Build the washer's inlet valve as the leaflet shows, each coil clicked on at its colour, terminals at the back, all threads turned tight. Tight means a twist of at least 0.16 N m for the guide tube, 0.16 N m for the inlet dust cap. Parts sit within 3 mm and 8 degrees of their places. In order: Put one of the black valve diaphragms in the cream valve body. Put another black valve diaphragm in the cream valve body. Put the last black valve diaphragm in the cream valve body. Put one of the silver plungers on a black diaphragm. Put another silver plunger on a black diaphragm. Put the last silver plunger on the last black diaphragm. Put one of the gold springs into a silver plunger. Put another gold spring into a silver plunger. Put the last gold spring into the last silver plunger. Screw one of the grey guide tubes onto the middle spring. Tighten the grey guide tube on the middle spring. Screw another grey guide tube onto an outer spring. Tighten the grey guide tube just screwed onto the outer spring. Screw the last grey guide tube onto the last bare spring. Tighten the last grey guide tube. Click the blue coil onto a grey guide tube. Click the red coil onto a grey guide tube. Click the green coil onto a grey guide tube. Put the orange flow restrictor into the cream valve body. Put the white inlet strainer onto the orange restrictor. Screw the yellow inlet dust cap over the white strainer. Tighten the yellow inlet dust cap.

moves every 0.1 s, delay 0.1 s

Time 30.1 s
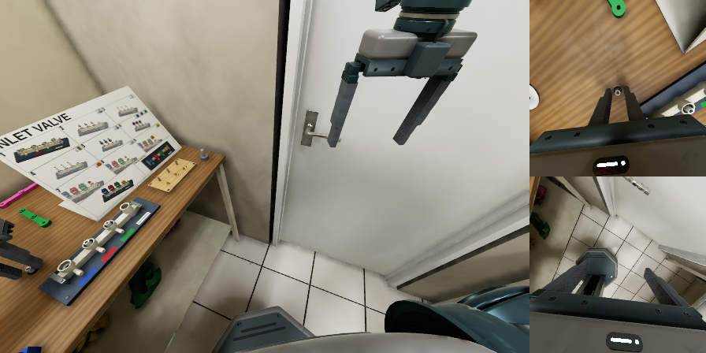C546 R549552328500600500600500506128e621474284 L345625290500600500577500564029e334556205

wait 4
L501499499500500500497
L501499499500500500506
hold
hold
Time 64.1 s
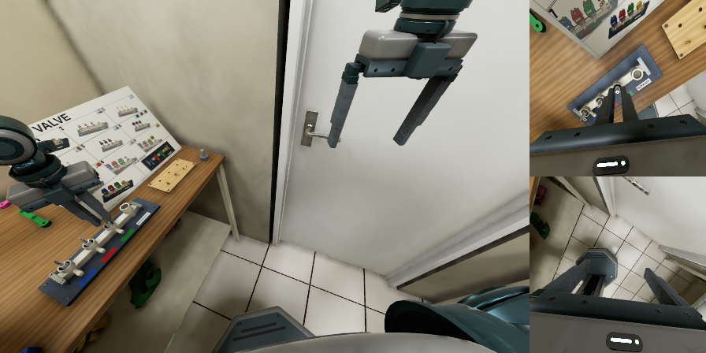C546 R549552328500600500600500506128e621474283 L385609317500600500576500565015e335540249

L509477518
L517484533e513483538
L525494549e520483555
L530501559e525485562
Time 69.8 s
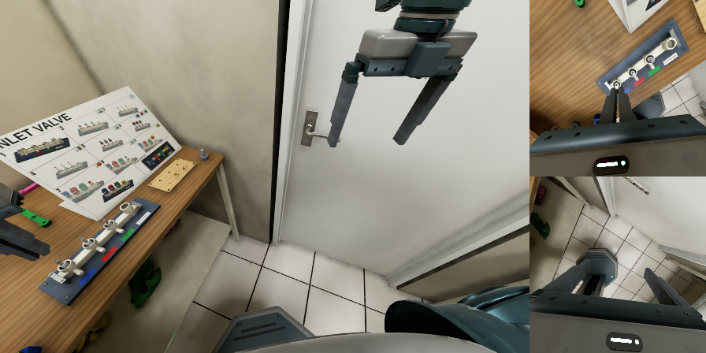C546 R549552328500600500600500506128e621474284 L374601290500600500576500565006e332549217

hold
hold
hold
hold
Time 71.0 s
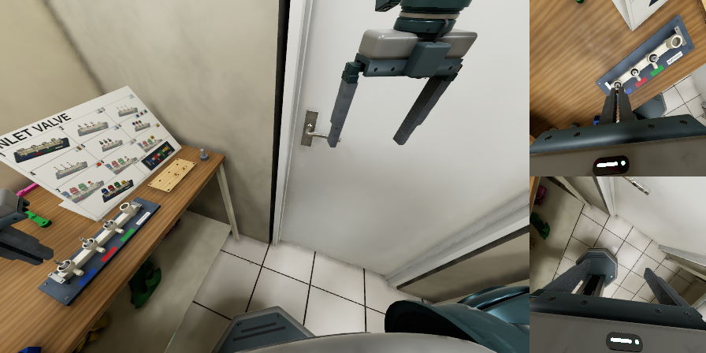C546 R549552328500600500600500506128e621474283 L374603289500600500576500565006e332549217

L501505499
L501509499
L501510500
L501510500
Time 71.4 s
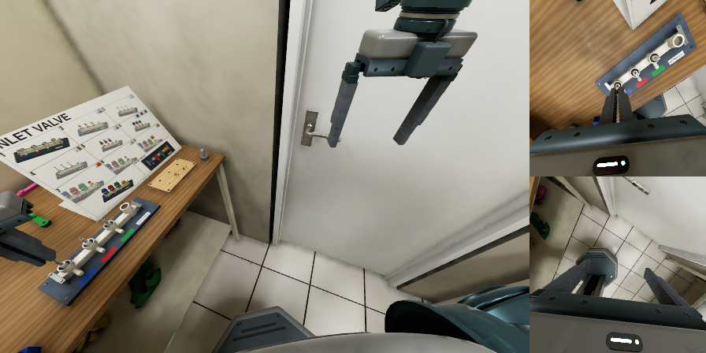C546 R549552328500600500600500506128e621474284 L374606289500600500576500565006e332550217

L501508500
L501505499
hold
hold
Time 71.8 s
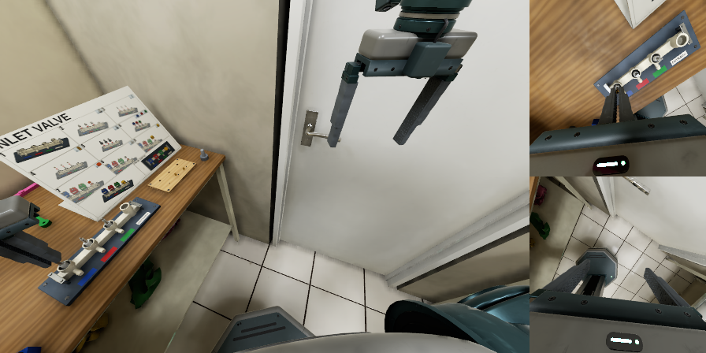C546 R549552328500600500600500506128e621474283 L374608290500600500576500565006e332550217

hold
hold
L501499499500500500510
L501499499500500500509
hold
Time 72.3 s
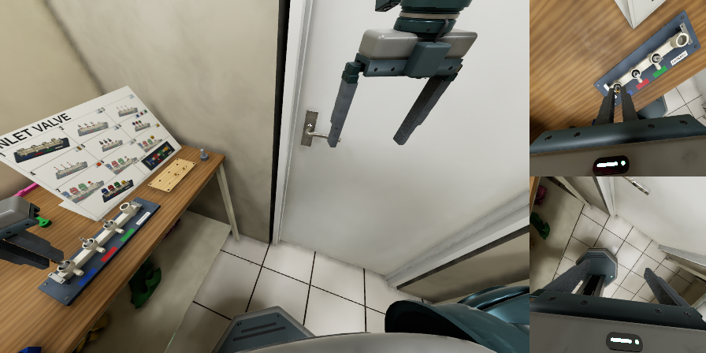C546 R549552328500600500600500506128e621474283 L374608289500600500576500565015e332550217

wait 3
L501494499
L501488500
L504480506
L507475515500499500508
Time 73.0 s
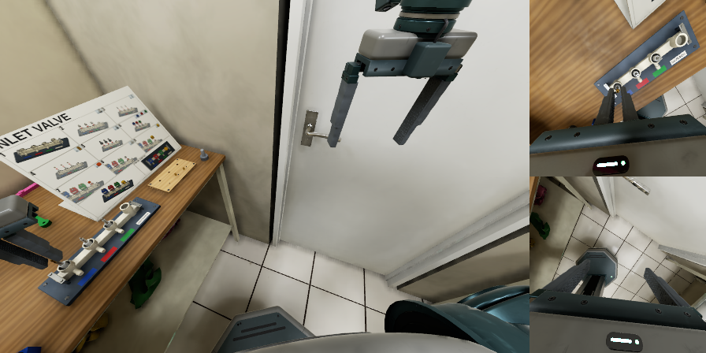C546 R549552328500600500600500506128e621474284 L375606290500600500576500565015e332549218

L514478531500497501500
L521484547500495500500e502470556
L526492559500495500500
L528497565500494500500
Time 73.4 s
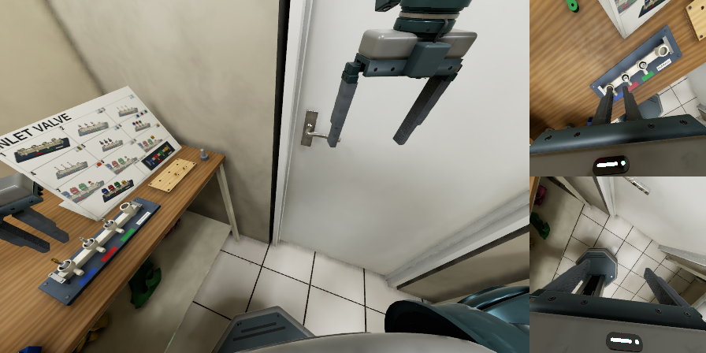C546 R549552328500600500600500506128e621474284 L378600299500600500575500567023e332544229

L529502566501494500500
L530504567501494500500
L530506567501494500500e524484570
L529507567501494500500e529487570
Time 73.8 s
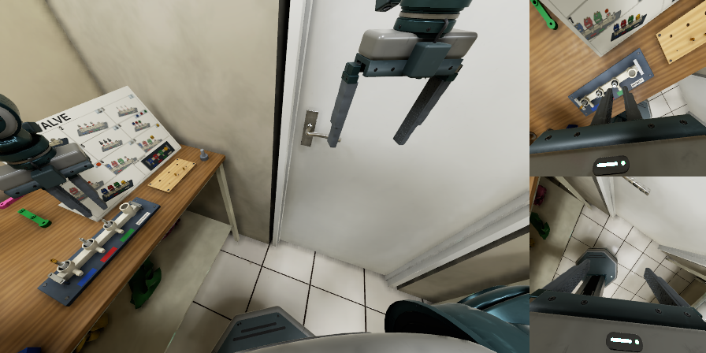C546 R549552328500600500600500506128e621474283 L389600324500600499569501572023e339533260

L529508567501494500500e531489565
L529509567501494500500
L529510567502494500500
L528512566502494500500
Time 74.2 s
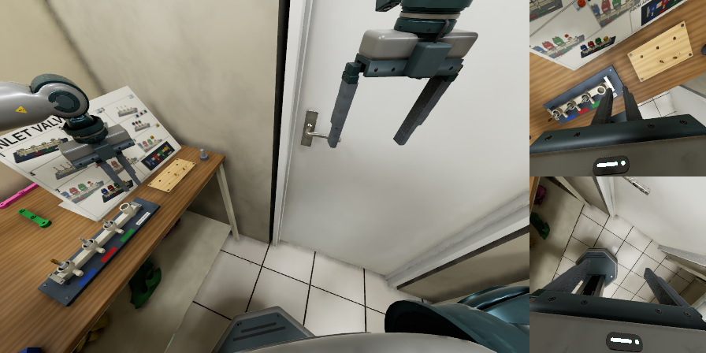C546 R549552328500600500600500506128e621474283 L397603345500600499564501577023e347530277

L527516564502495500500
L525521558501495500500
L519525544501496500500
L512527529
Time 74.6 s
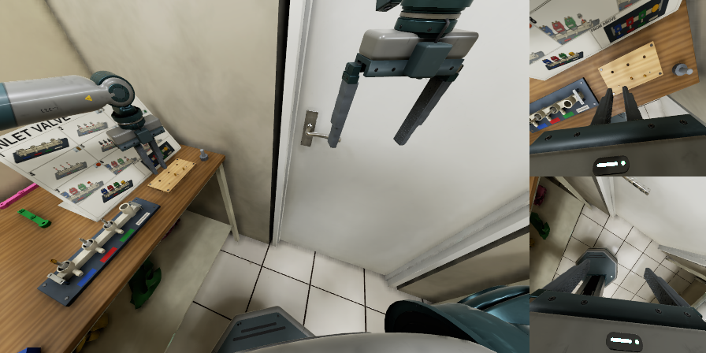C546 R549552327500600500600500506128e621474283 L408609370500600499558501581023e363534300

L505523515e512511514
L502518505
L500510501
hold
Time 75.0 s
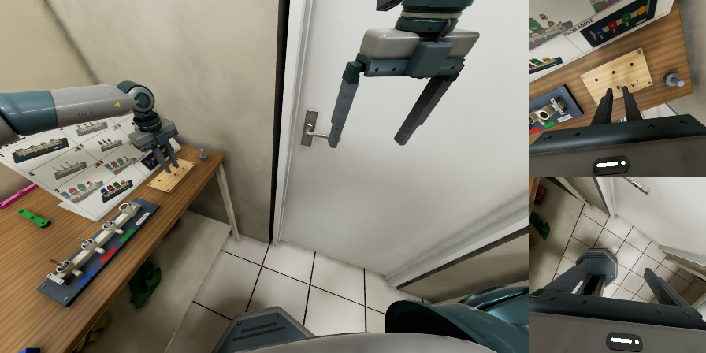C546 R549552327500600500600500506128e621474282 L410617375500600500557500582023e366537303

hold
hold
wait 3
L499499498
hold
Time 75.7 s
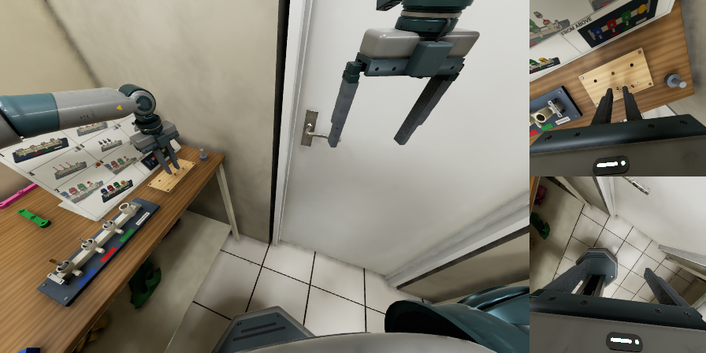C546 R549552327500600500600500506128e621474283 L410618375500600500557500582023e366537303

hold
hold
L500505499
L500510499
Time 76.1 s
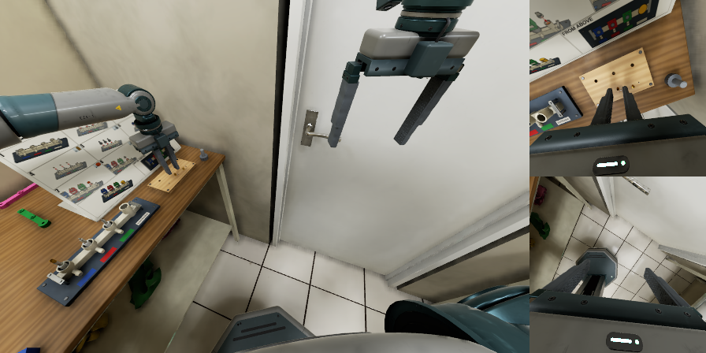C546 R549552327500600500600500506128e621474283 L410618375500600500557500582023e366537303

L500514499
L500513499
L500508499
hold
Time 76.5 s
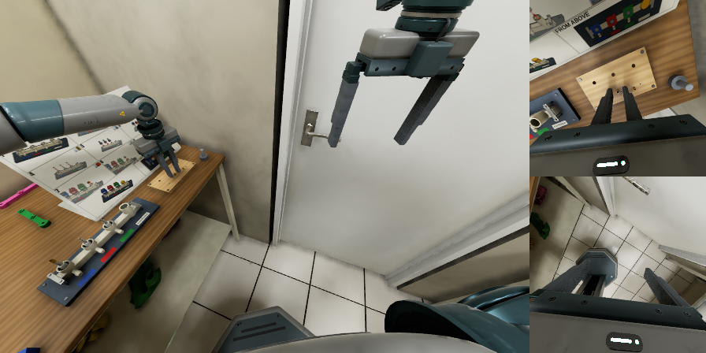C546 R549552327500600500600500506128e621474283 L410623375500600500557500582023e366539304

hold
L500499499500500500483
hold
hold
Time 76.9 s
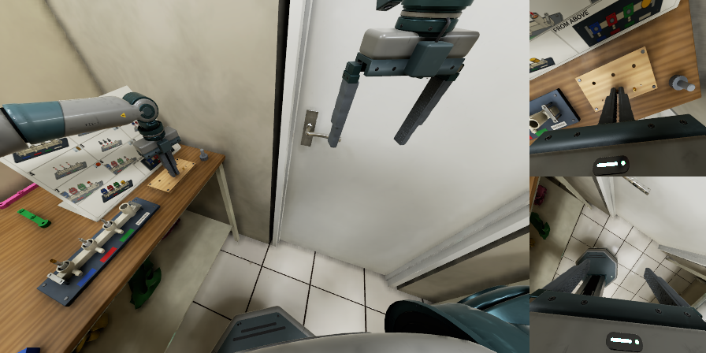C546 R549552327500600500600500506128e621474283 L410623375500600500557500582006e366540304

hold
L500500499500500500497
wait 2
L500494499500500500506
L500488498
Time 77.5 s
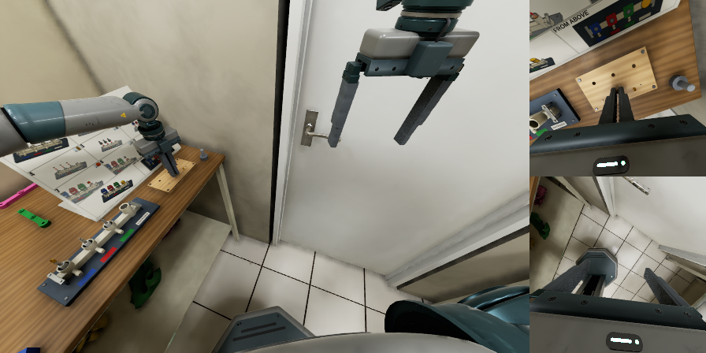C546 R549552327500600500600500506128e621474283 L410623375500600500557500582006e366540304

L498477493
L495470485
L488465470
L481466455
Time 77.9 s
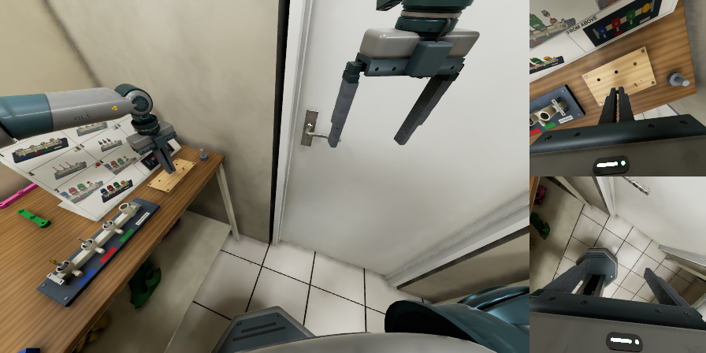C546 R549552327500600500600500506128e621474282 L408614371500600500557500582006e362535299

L476470444e465483454
L473474437e464488449
L472478434e464493445
L472480433e465498441
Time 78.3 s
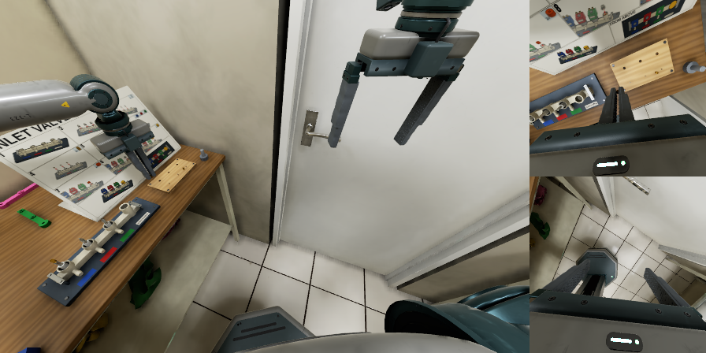C546 R549552327500600500600500506128e621474283 L399605351500600501557499582006e349531282

L472481433
L472482433
L472484432
L472486432
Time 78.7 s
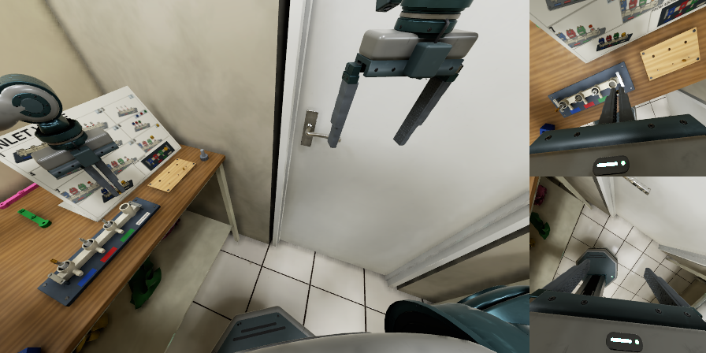C546 R549552328500600500600500506128e621474283 L390599328500600501557499582006e339532260

L473491434
L475497439
L481507452
L487515467
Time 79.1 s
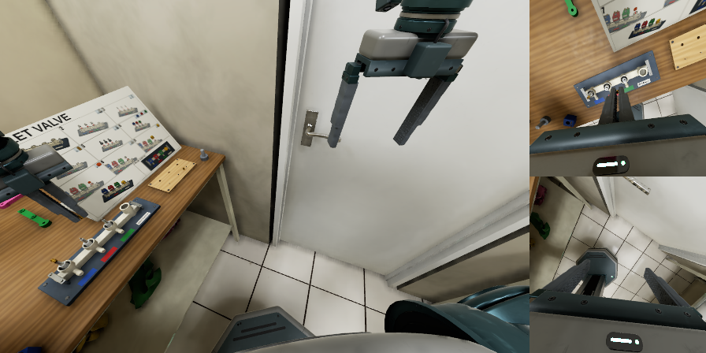C546 R549552328500600500600500506128e621474284 L381597308500600501557499582006e333539238

L493518482
L498516492
L500510498
L501504499
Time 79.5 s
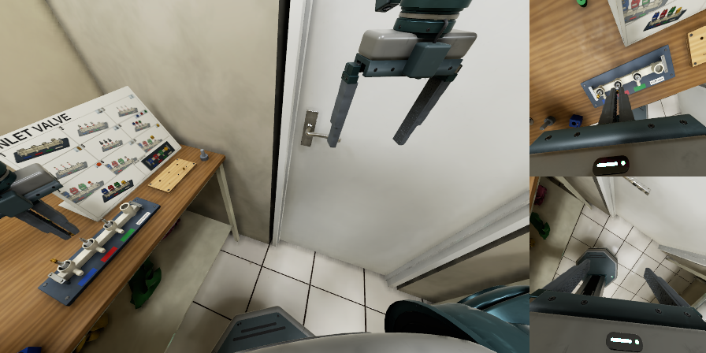C546 R549552328500600500600500506128e621474283 L379603303500600500557500582006e332543233

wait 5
L501499500
hold
hold
hold
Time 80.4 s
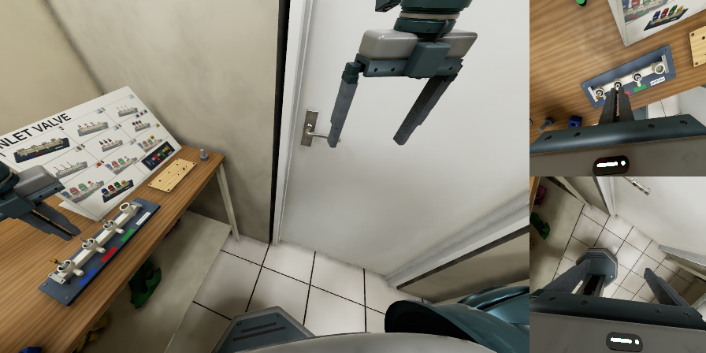C546 R549552328500600500600500506128e621474283 L379603303500600500557500582006e332543233

L502502499
L502505499
L502508499e500497500
L501509499e500499500
L500509499
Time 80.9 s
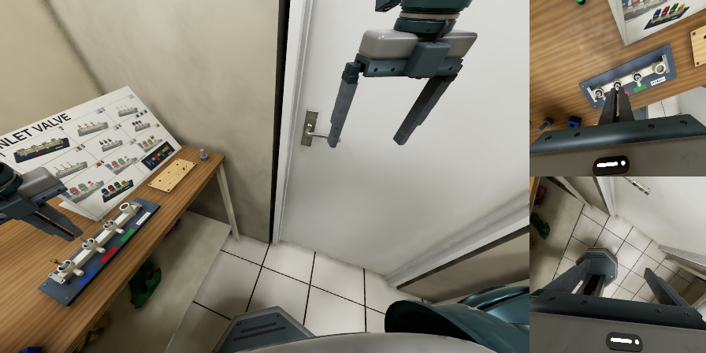C546 R549552328500600500600500506128e621474283 L380606303500600500557500582006e332543233

L501508499
L501505499
L501502499
hold
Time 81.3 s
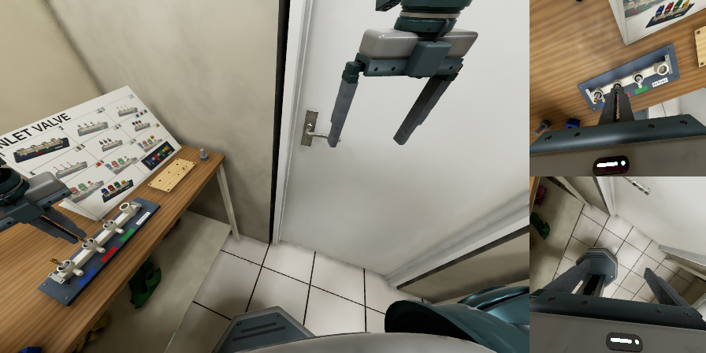C546 R549552328500600500600500506128e621474283 L380608303500600500557500582006e332543233

hold
L501499499501500500510
L500499499500500500509
hold
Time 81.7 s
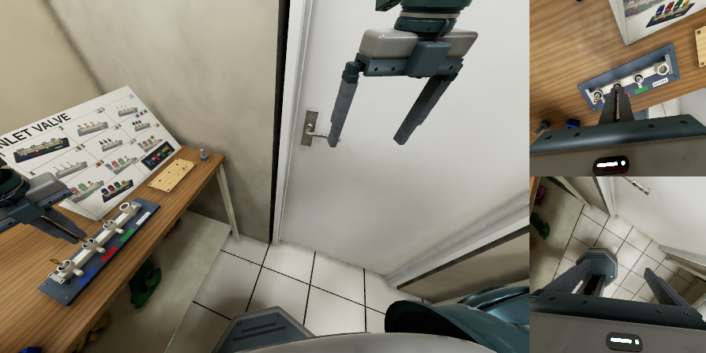C546 R549552328500600500600500506128e621474283 L380608303500600500557500582015e332543233

hold
L501499500
hold
hold
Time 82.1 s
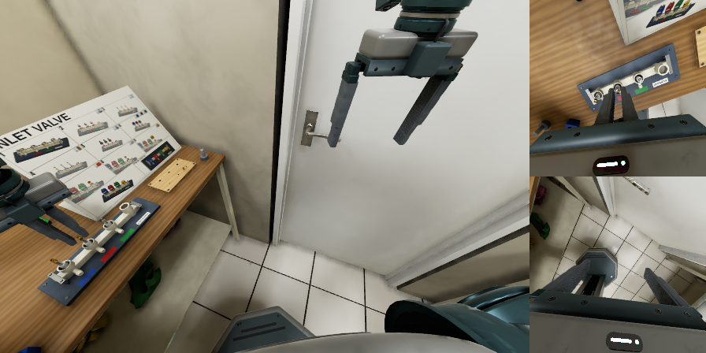C546 R549552328500600500600500506128e621474283 L379608303500600500557500582015e332543233

L501499499
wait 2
L501493499
L501486500
L505478508
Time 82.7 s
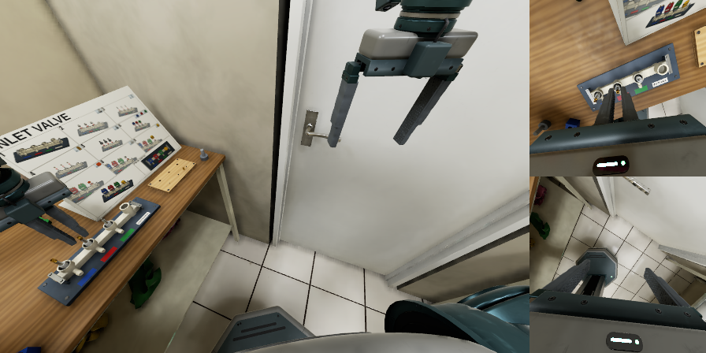C546 R549552328500600500600500506128e621474283 L379607304500600500557500582015e332543233

L510475518500500500508
L518478537
L524485552e514473560
L530494564
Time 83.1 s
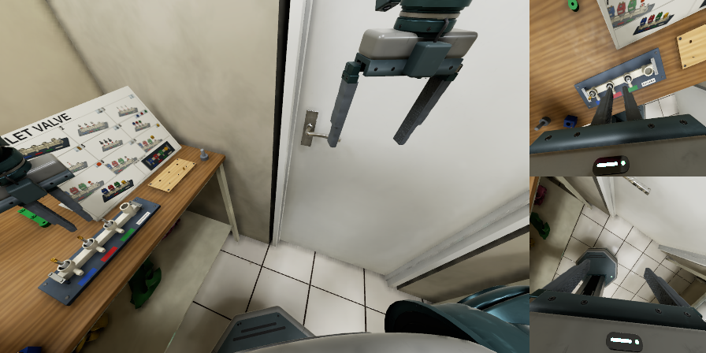C546 R549552328500600500600500506128e621474284 L383600312500600500557500582023e333539241

L532500569
L533505570
L533507570e533490571
L533508570e537492568
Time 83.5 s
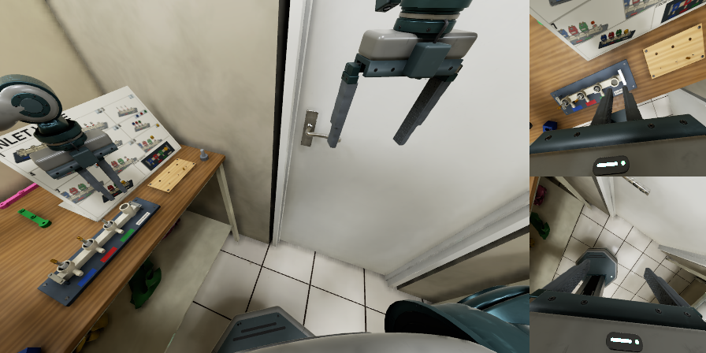C546 R549552328500600500600500506128e621474283 L394600335500600499557501582023e341531265

L533509570
L533510571
L532512570
L531516568
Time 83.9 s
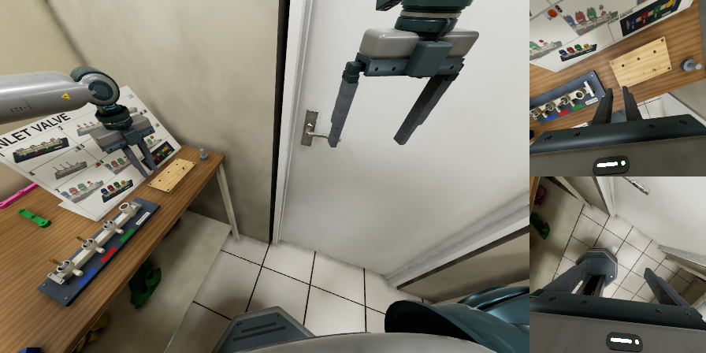C546 R549552328500600500600500506128e621474283 L406604363500600498557501582023e358530294

L529520563
L522525550e540514540
L515528534
L507526518
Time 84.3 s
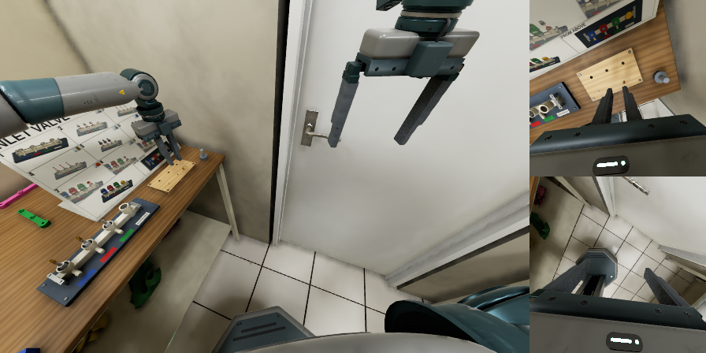C546 R549552327500600500600500506128e621474282 L415612381500600498557501582023e373534308

L502520507
L499512501
hold
hold
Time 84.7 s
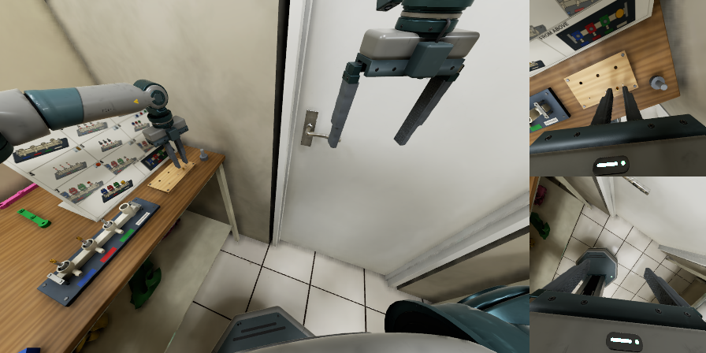C546 R549552327500600500600500506128e621474282 L416618384500600499557500582023e374538310

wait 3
L499499499
L499499498
hold
hold
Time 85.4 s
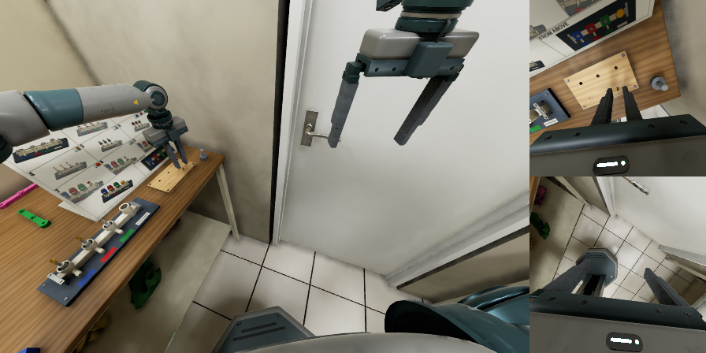C546 R549552327500600500600500506128e621474283 L415618383500600500557500582023e374538310

hold
L499504499
L499510499
L500514499
L500513499
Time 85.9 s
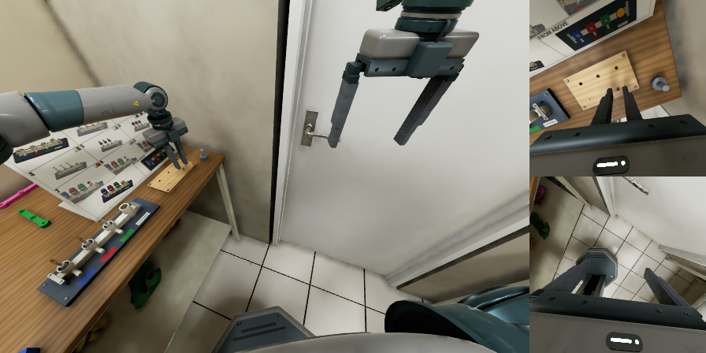C546 R549552327500600500600500506128e621474283 L415619383500600500557500582023e374538310

L500508499
hold
L500500499
L500499499501500500483
